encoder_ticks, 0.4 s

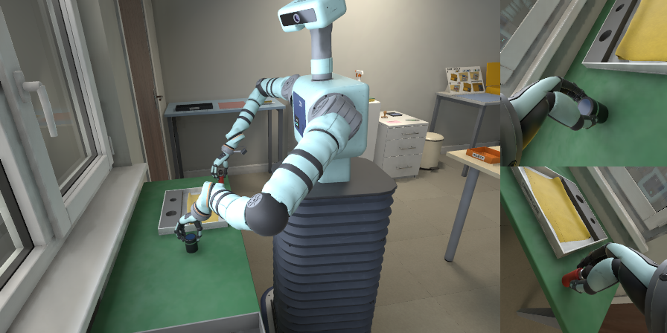R joints 44 85 -84 114 -161 20 -129, 385 -328 47, 0 0 -100, 87 49 0, 22, tips 13 21 105, 18 55 106, 3 55 106. L joints 47 49 -69 106 42 -64 79, 465 138 48, 0 0 -100, -95 32 0, 33, tips 13 -18 104, 18 -64 105, 3 -64 105. Torso joints 286. Base. Camera 298 952 643, -4 -92 -40, -100 6 -3
2552,3010,1091,3340,217,2277,585,22,13,21,105,18,55,106,3,55,106,2582,2610,1259,3254,2525,1316,2946,33,13,-18,104,18,-64,105,3,-64,105,286,0,0,2048

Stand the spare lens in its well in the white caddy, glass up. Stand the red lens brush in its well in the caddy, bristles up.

2552,3009,1091,3340,217,2277,585,4,14,40,99,17,44,102,3,51,103,2582,2610,1259,3253,2525,1316,2945,18,15,-37,99,17,-51,103,3,-58,104,286,0,0,2048
